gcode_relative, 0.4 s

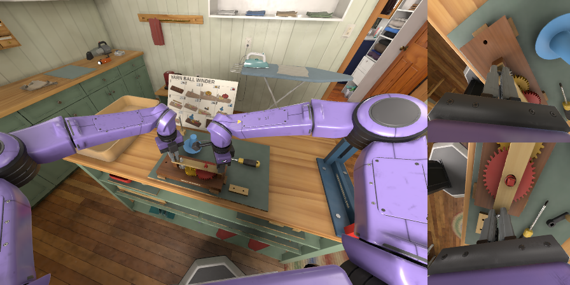R 456 -72 101, -3 -1 -100, 100 8 -3, 10. L 535 120 101, 0 2 -100, 42 -91 -2, 9. Base. Head -6 46. Camera 131 -9 593, 69 -7 -72, -11 -99 0

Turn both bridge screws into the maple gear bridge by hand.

T1 G91 G1 X-0.1 Y-0.2 Z0.0 A0.1 B-0.4 C-43.2 S0.4
T2 G91 G1 X-0.1 Y0.2 Z0.0 A-0.4 B-0.1 C-44.9 S0.4
